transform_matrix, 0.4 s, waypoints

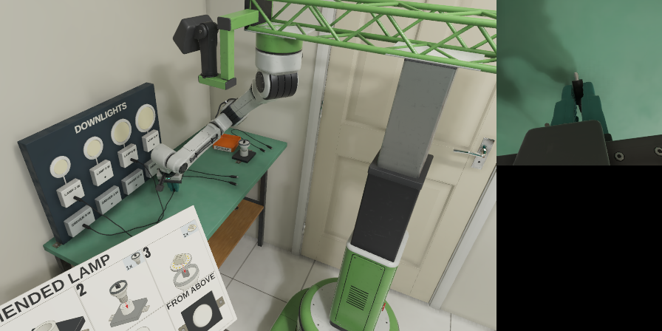R 733 99 40, 16 -32 -93, -88 -47 0, 11. Base. Camera -165 960 961, 44 -71 -55, -84 -54 2
matrix: 0.436 -0.885 0.164 0.733 -0.826 -0.466 -0.317 0.099 0.357 0.002 -0.934 0.040; gripper: 0.011
base: 0.000 0.000 0.000

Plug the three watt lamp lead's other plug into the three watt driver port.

matrix: 0.731 -0.642 0.232 0.715 -0.609 -0.767 -0.201 0.125 0.307 0.005 -0.952 0.145; gripper: 0.000
